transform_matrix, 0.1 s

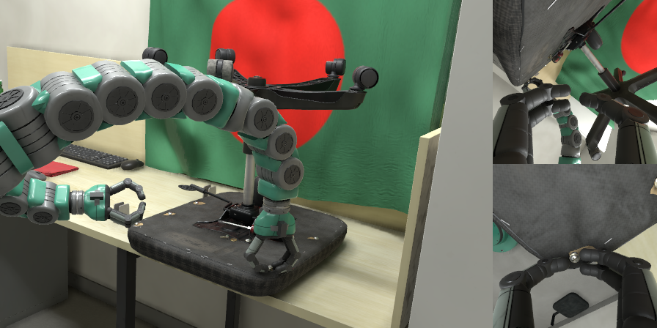R 647 -591 65, 0 0 -100, 69 -72 0, 12, tips 0 -16 129, 12 14 130, -12 14 131. L 680 -235 152, 58 -82 1, 58 42 70, 11, tips 0 15 130, 12 -13 131, -12 -14 131. Camera -406 -931 591, 90 36 -25, 39 -92 7
right matrix: 0.722 0.692 -0.004 0.647 0.692 -0.722 -0.003 -0.591 -0.005 0.000 -1.000 0.065; gripper: 0.012; thumb: 0.000 -0.016 0.129; index: 0.012 0.014 0.130; middle: -0.012 0.014 0.131
left matrix: 0.573 0.582 0.577 0.680 0.400 0.417 -0.816 -0.235 -0.716 0.698 0.006 0.152; gripper: 0.011; thumb: 0.000 0.015 0.130; index: 0.012 -0.013 0.131; middle: -0.012 -0.014 0.131

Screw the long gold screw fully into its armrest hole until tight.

right matrix: 0.275 0.961 -0.002 0.650 0.961 -0.275 -0.005 -0.593 -0.005 0.000 -1.000 0.065; gripper: 0.013; thumb: 0.000 -0.016 0.128
left matrix: 0.573 0.582 0.578 0.680 0.400 0.417 -0.816 -0.235 -0.716 0.698 0.006 0.152; index: 0.012 -0.014 0.131
